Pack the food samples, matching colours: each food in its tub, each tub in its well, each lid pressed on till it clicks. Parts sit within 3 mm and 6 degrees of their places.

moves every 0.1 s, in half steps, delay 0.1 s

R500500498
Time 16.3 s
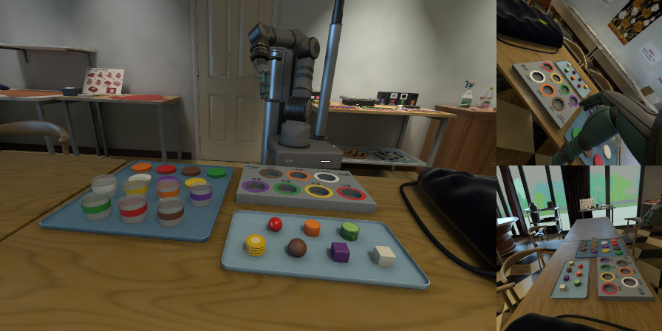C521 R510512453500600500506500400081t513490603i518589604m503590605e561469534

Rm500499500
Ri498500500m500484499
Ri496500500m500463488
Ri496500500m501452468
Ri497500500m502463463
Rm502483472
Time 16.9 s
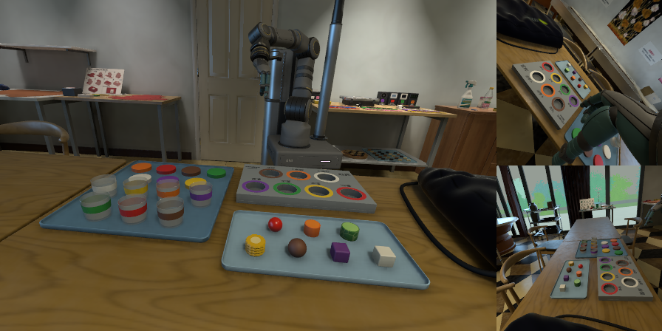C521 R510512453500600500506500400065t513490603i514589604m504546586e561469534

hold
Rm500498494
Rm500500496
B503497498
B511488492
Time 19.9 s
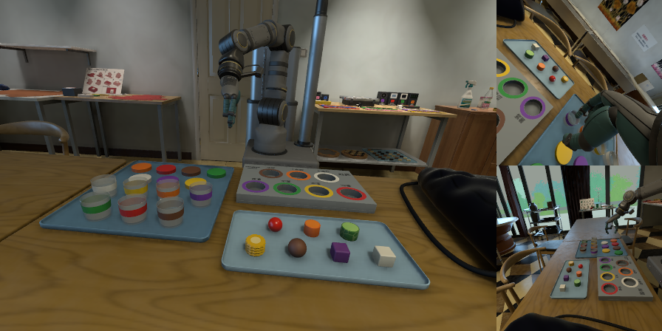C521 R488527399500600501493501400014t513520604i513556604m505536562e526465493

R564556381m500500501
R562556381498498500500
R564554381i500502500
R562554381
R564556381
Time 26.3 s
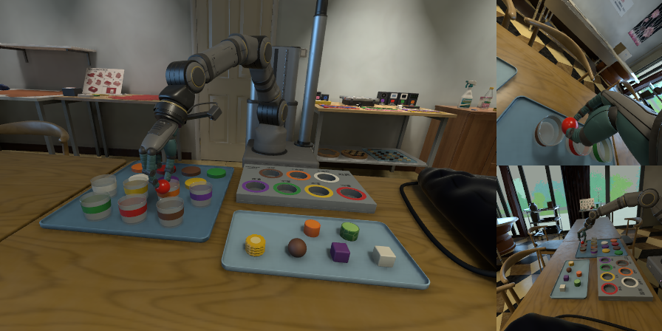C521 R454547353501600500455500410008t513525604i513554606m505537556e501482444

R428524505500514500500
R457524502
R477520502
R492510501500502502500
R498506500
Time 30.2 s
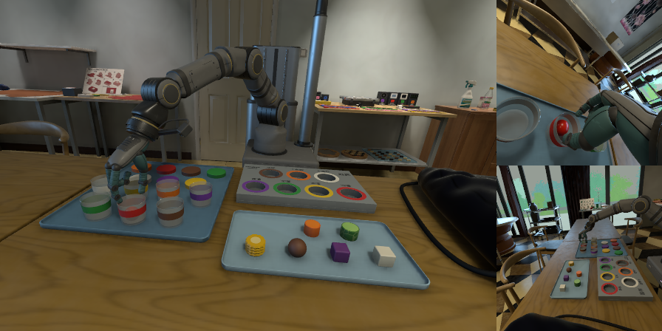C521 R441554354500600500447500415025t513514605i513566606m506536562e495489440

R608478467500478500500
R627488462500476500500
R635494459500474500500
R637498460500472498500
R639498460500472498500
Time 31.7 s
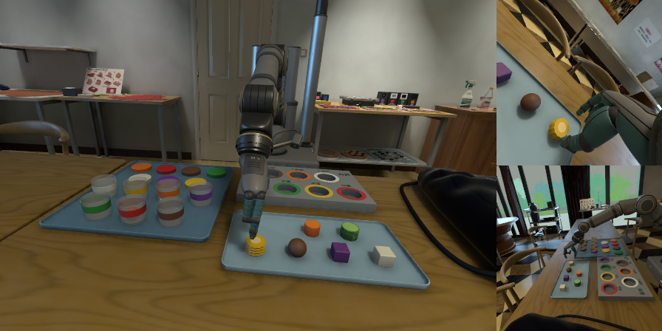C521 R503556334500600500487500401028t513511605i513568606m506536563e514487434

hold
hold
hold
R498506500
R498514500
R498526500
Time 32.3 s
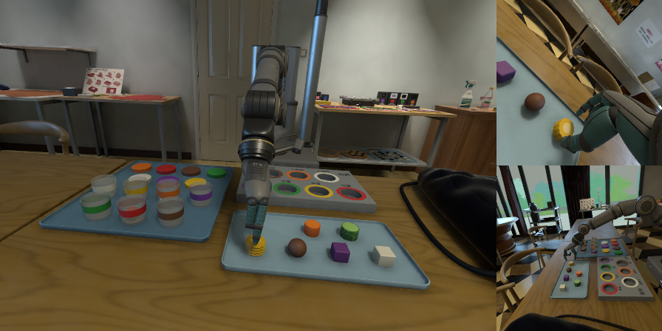C521 R504558334500600500488500401028t513511605i513568606m506536563e514488434

R498532498
R498530500
R498522500
hold
hold
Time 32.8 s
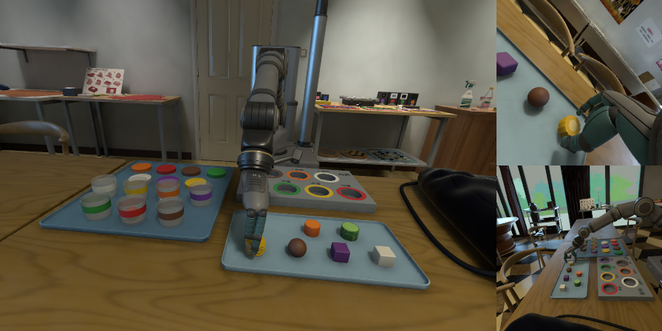C521 R503564333500600500488500401028t513511605i513568606m506536563e514490433

hold
hold
R500500500t500504500i500498500
Rt500506500i500496500
Ri500495500
Rt500505500i500494500
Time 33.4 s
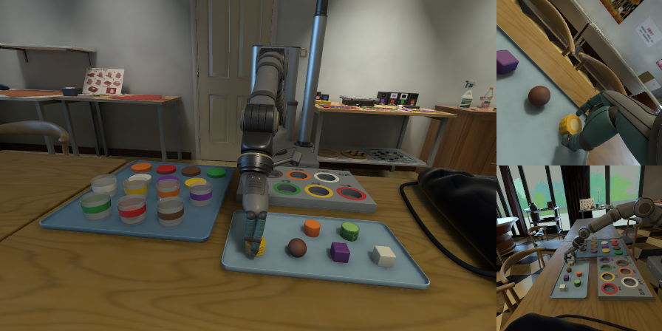C521 R503564333500600500488500401023t513515605i513565606m506536563e514490432

R498500500t500505500i500493500
Ri500493500
Rt500501499i500496499
Rt500506499i500493498m500500499
Rt501510498i501490497m500500497
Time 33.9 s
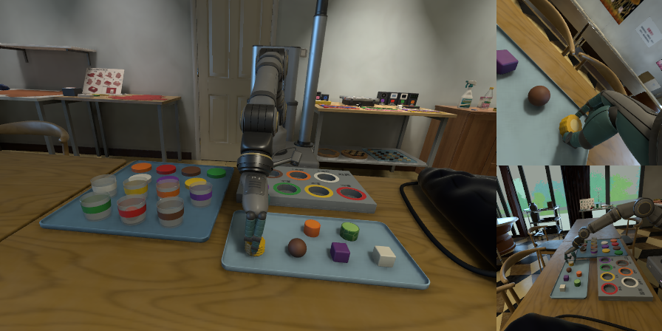C521 R503564333500600500488500401018t513517605i513560606m506536563e514490432

Rt501511498
R500498500t501512498i501490498m500500497
R500490500i501491498m500500497
R498478502t500511498
R489456506500502500500
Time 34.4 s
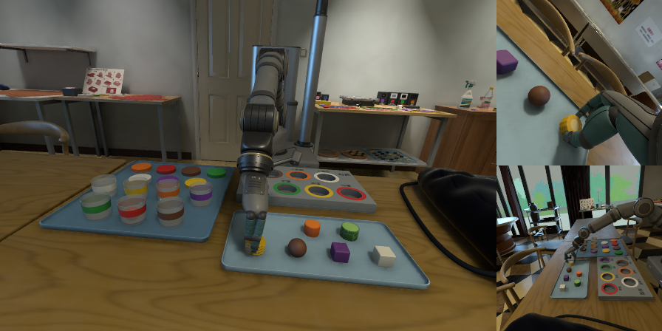C521 R503564333500600500488500401016t513519605i513559605m506537558e514490432

R473436515500506500500i501490498m500500497
R446426529500512500500
R421428545500518500500
R400442557500522500500t501510498m500500498
R389456565500526500500
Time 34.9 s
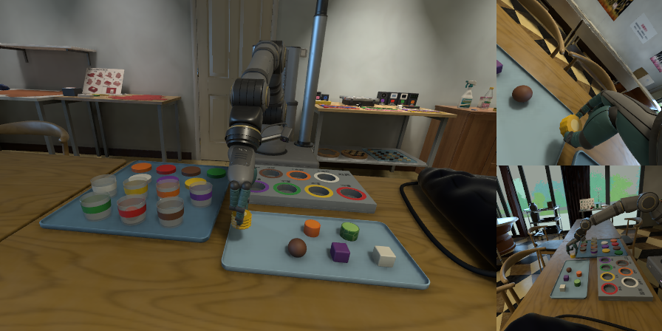C521 R495552338500600500481500402016t512519605i513559605m506537555e512485437

R382470570500528500500
R377482571500528500500m500501499
R375490571500528500500
R375496571500528500500
R375498571500528500500
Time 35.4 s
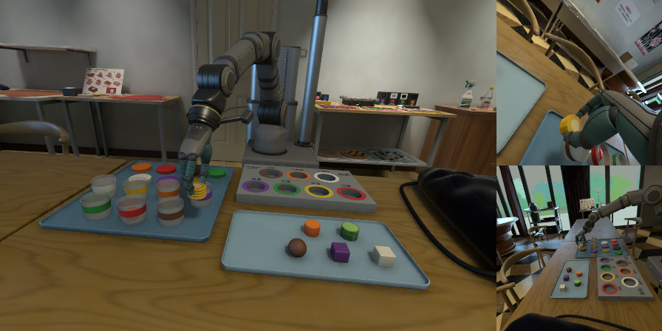C521 R472547352500600500464500407017t512519605i513559605m506537553e508478446

R375500571502530500500
R375500571502530500500
R377500571502528500500
R380500570500528500500
R389504565500526500500
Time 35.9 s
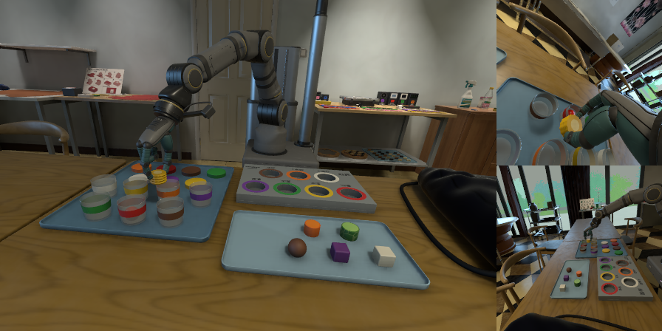C521 R448547366500600500446500416017t512519605i513559605m506538553e503476451

R405512554500522500500
R425520541500516500500
R452524528500510500500
R475524516
R489516506
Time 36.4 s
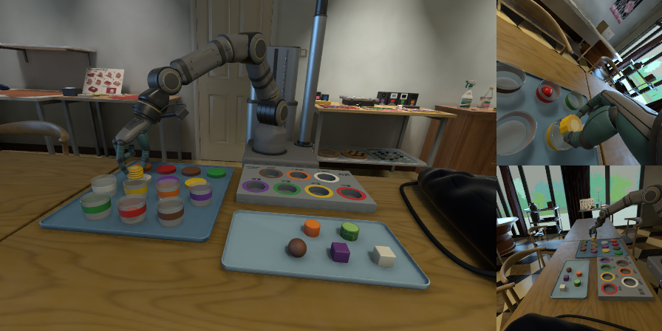C521 R433550376500600500437500423017t512519605i513559605m506538553e497478452

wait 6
R502500500
hold
hold
hold
R500510498
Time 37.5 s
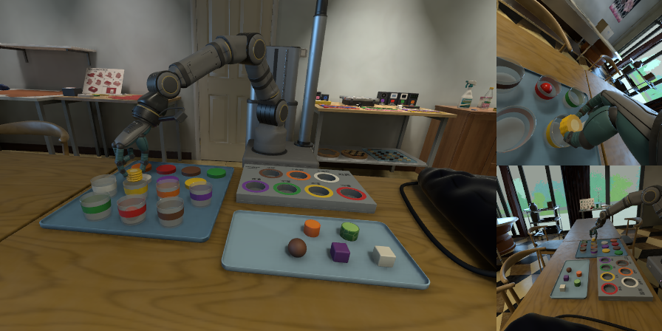C521 R432552376500600500436500423017t512519605i513559605m506538553e497478452

R501520496
R501524496
R500520498
R500512498500500502500
hold
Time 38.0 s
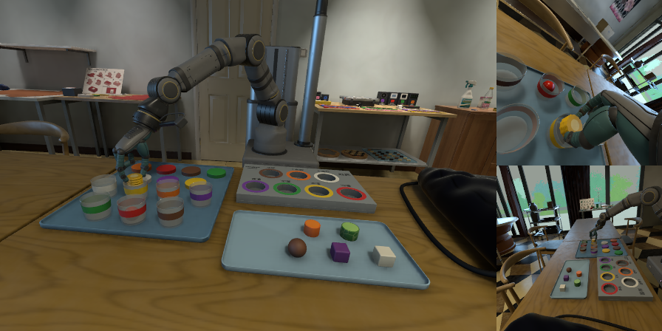C521 R432555376500600500436500423017t512519605i513559605m506538553e496479451

hold
hold
hold
Rt498491500i499505500
Rt498492500
Rt499492500i499505501
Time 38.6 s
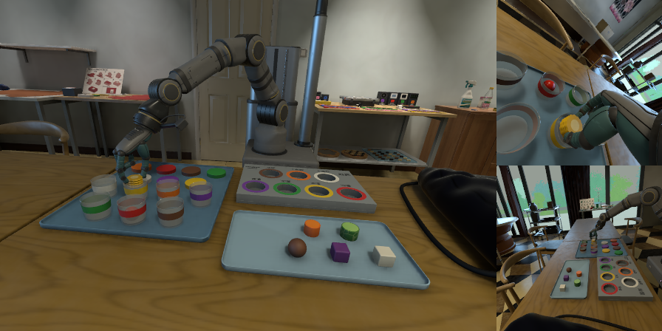C521 R432556376500600500436500423020t512516605i512560605m506538553e496479451

Rt499492499i500506500
Ri502504500
Rt499496500
Ri502503500
Ri502503500
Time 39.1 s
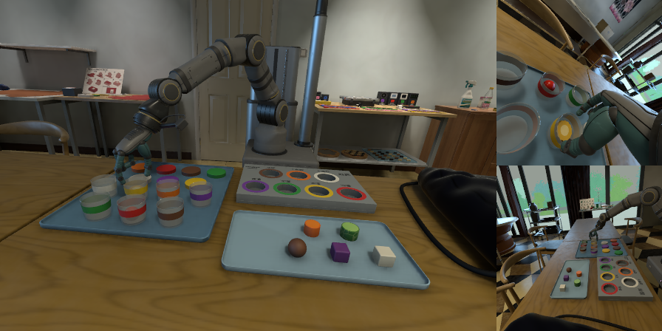C521 R432556376500600500436500423033t510507604i513567606m506538553e496479451

Rt500501500i502503500
Ri502503500
Ri502503500
Ri502502500
hold
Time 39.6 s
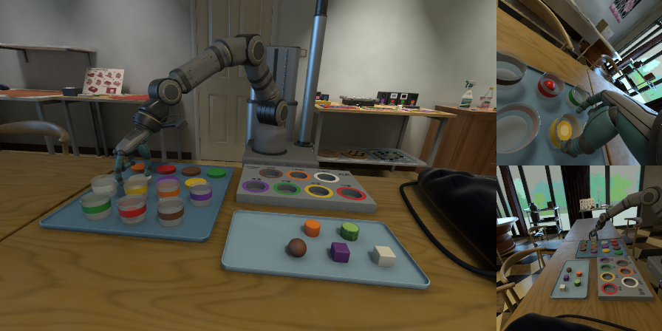C521 R432556376500600500436500423035t510507604i516571606m506538553e496479451

hold
R502488498t503505500i496496499m500499509
R509476496
R533468486500494500500t502504500i496495500
R560468474500488500500t501504500
R589476459500480500500t500501500
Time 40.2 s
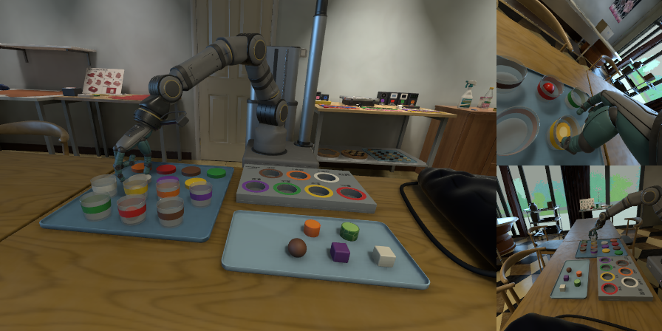C521 R433553375500600500436500423028t513511604i513568605m506536561e497478451

R609486448500476500500t500503500i500496500
R622494443500472498500t500499500i500499500
R629498440500472498500i500501500
R631498440500470500500i500502500
R631498440500470500500
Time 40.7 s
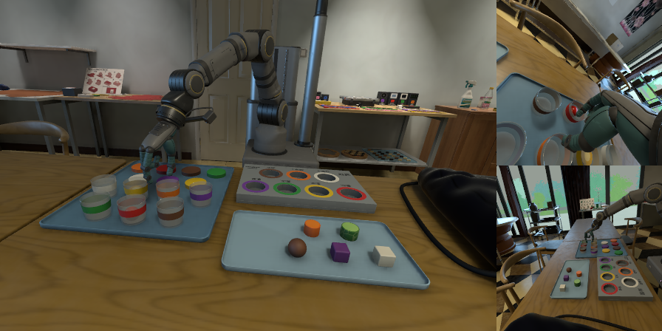C521 R453550365500600500449500414026t513513604i513565605m506537562e504476451

R631498440500470500500
R631500440500472500500
R631500440500472500500
R631500440500472498500
R631500440500470498500
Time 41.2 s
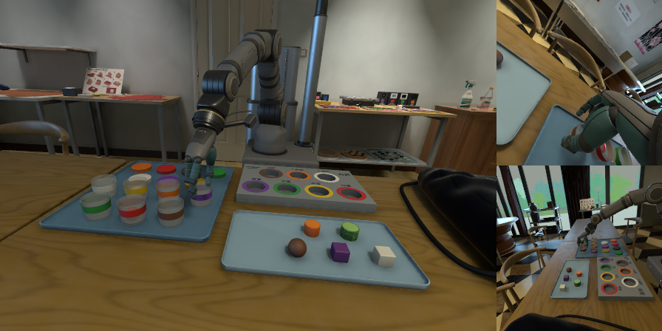C521 R479550353499600500467500406027t513512604i513567605m506537562e510476448

R631500440500470498500
R631500440500470500500
R628502442500472500500
R622508443500474500500
R615518448498476500500
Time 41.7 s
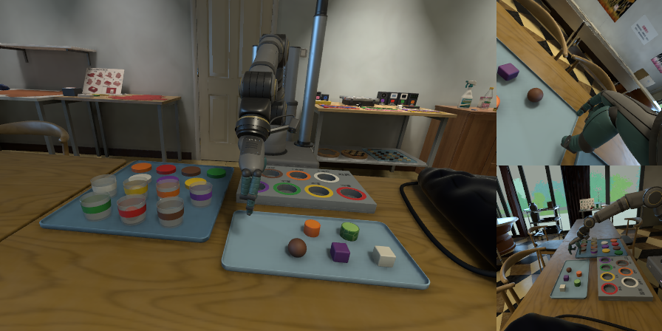C521 R504550341500600500486500401027t513512604i513567605m506537562e515480441

R593530458498480500500
R568540470498484500500
R540538481
R520530489
R509518496
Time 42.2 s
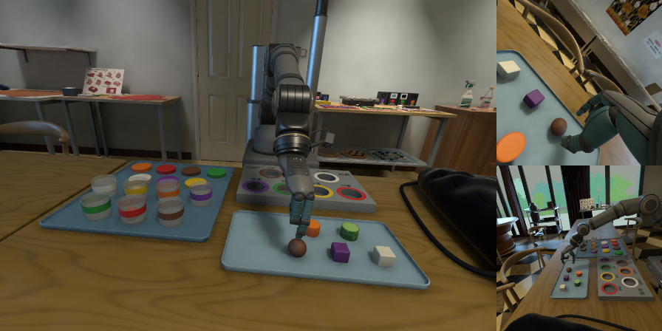C521 R521556332500600500499500400027t513512604i513567605m506537562e519487434

hold
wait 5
R498498502
hold
hold
hold
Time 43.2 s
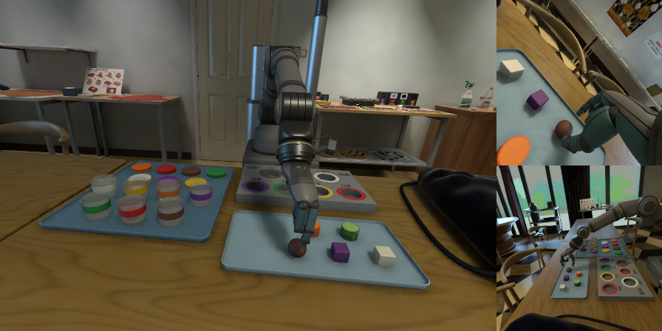C521 R522558332500600500500500400027t513512604i513567605m506537562e520488433

R498506500
R498512500
R498522500
R498526500
R498524500
R498518500
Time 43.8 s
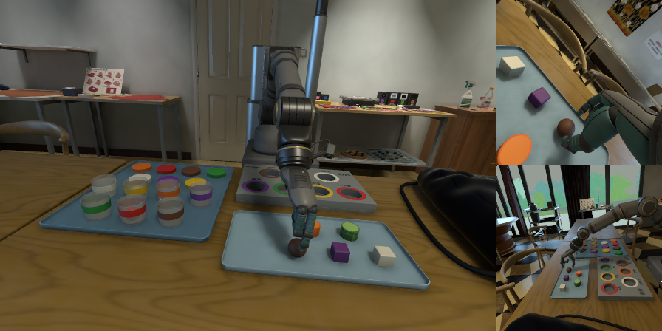C521 R522561332500600500500500400027t513512604i513567605m506537562e520489433

hold
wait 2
R500500500
hold
hold
Rt500505500i500495500
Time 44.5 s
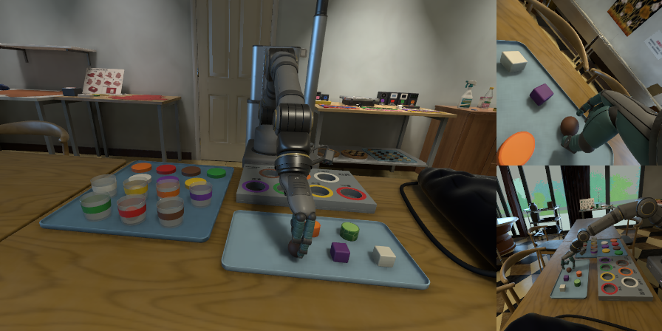C521 R522563332500600500500500400027t513512604i513567605m506537562e520490432

hold
Rt500505500i500495500
Rt500504500i500494500
Rt500504500i500494500
Rt500504500i500494500
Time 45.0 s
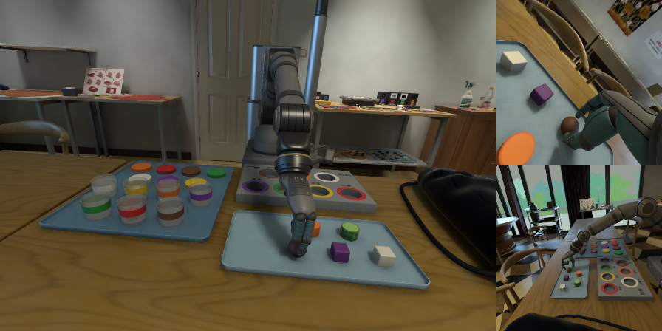C521 R522563332500600500500500400018t513518604i513560606m506537562e520490432

Rt500504500i500494500
Rt500504500i500494500
Rt500502500i500498500
Rt500503499i501495498
Rt500505499i501494498m500500497
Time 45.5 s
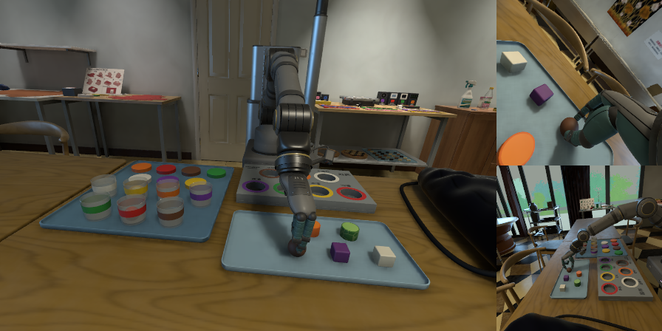C521 R522563332500600500500500400013t513521605i512555606m506537562e520490432

Rt500507498i501493498
R498494500t500507499
R498484500m500500497
R491464503
R481440507500504500500m500500497
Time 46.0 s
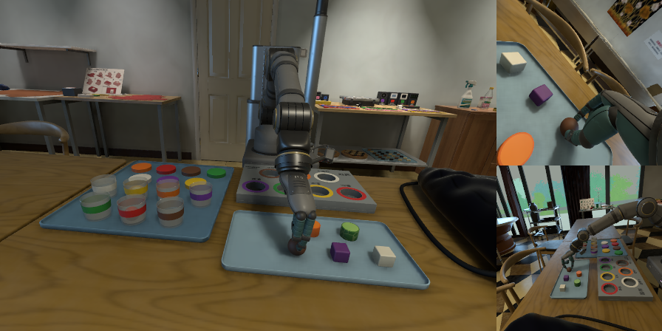C521 R522562332500600500500500400011t513522604i513553605m506537558e520489432

R455426514500508500500
R422422525500516500500
R392432533502522498500
R373448540502526498500
R362468544502528500500
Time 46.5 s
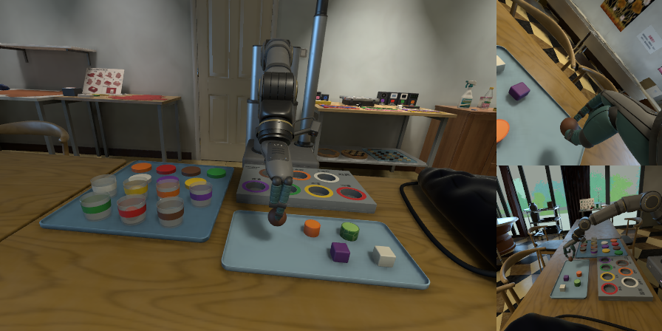C521 R510549336500600500491500400010t513522605i513553605m506537556e517484437

R357482547500528500500
R355492547500528500500
R353496547500530500500
R358500545500530500500
R362502544502528502500
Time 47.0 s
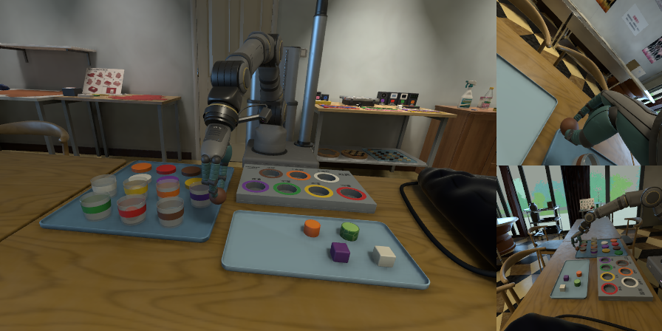C521 R482546345501600500472500404010t513522605i513553605m506537556e510480443

R379506541500524502500
R399516533500520500500
R427522523500516500500
R455524514
R479520506
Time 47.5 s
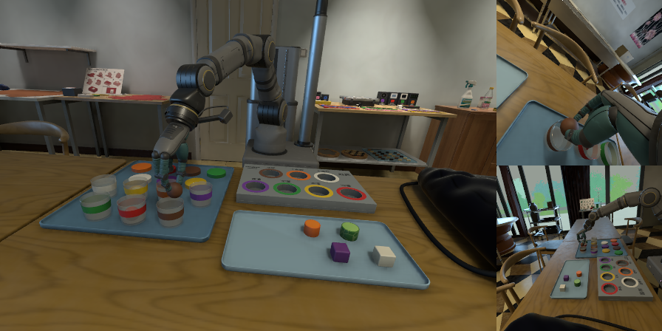C521 R462548352500600500458500409010t513522605i513553605m506537556e504480445

R491512503
hold
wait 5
R502500500
hold
hold
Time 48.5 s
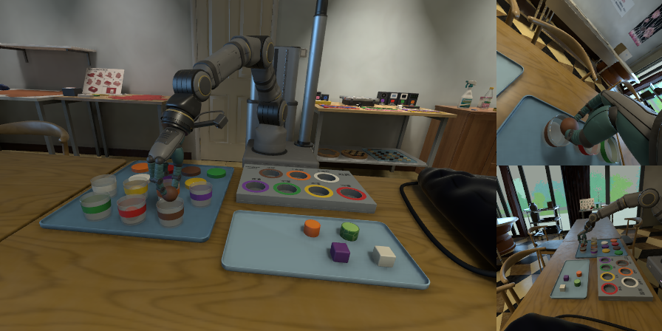C521 R460551353500600500457500410010t513522605i513553605m506537556e503481444

hold
R501506496
R499514494t501506499
R499524496
R498530498
R500528500
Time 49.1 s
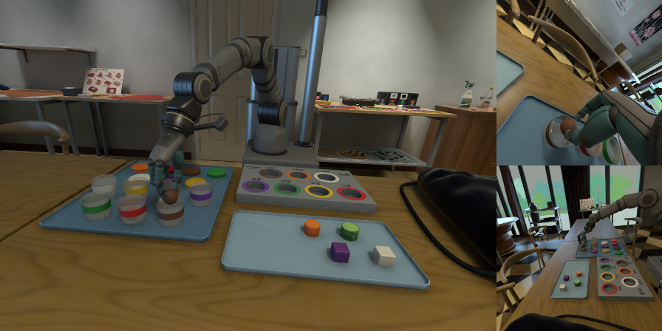C521 R460552352500600500457500410010t513522605i513553605m506537556e503482443

R500520500
hold
hold
R500502500
hold
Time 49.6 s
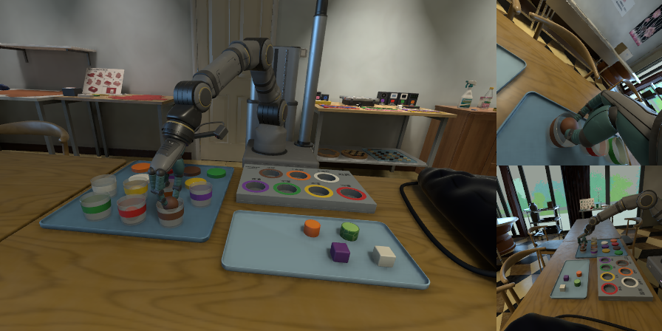C521 R460556352500600500457500410010t513522605i513553605m506537556e502483443

hold
Rt500497500i500502500
Rt500496500
hold
Rt499497500i500502500
Rt500499500i501502500
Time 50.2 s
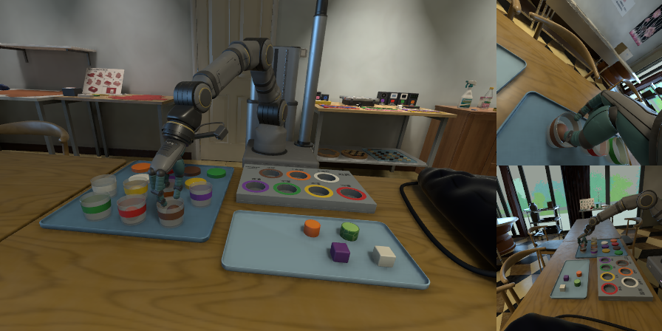C521 R460556352500600500457500410014t513519605i513555605m506537556e502483443

Rt500501500
Ri501502500
hold
Ri501502500
Ri501502500
hold
Ri501501500
hold
Ri501500500
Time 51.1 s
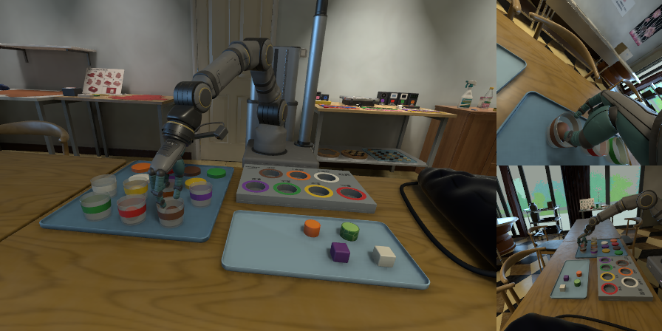C521 R460556352500600500457500410016t513520605i515559605m506537556e502483443

R500498500t500496500i497504500m499500506
R502488500t500493500i497507500
R508476499500498500500
R531468497500494500500m500500502
R560466497500488500500
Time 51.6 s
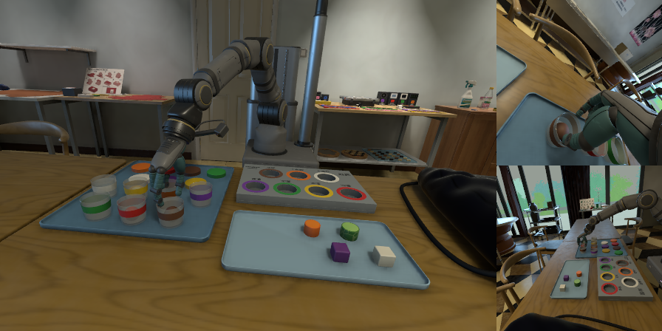C521 R461554352500600500458500409024t513514605i513565605m505537562e503482443

R590474496500482500500
R613482496500476500500
R627492494500474500500
R635496494500472500500
R637498494500472500500
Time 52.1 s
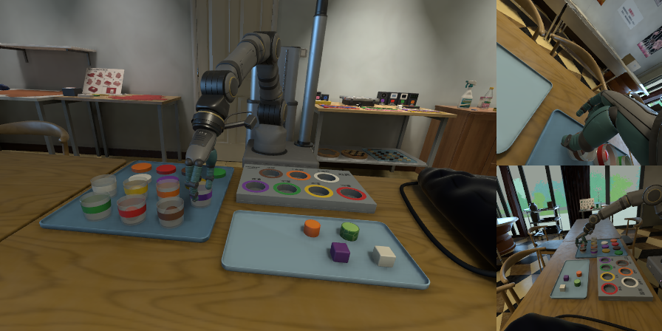C521 R479550351500600500470500405026t513513605i513566605m505536562e508478446

R637500496500472500500
R635500496500472500500
R635500494500472498500
R637500494500472498500
R635504496500472498500
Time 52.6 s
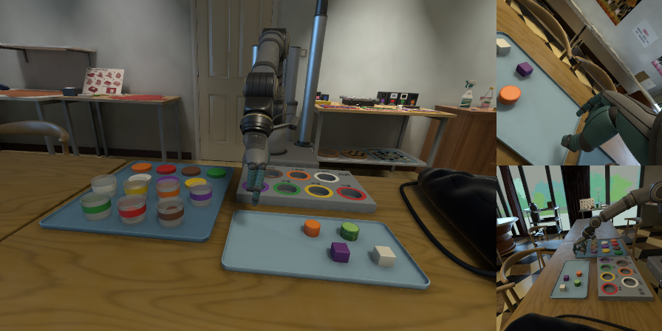C521 R506550349500600500489500401026t513513605i513566605m505536562e515475448

R629514495500474500500
R616526497500476500500
R592540496500480500500
R565546498500486500500
R539542499
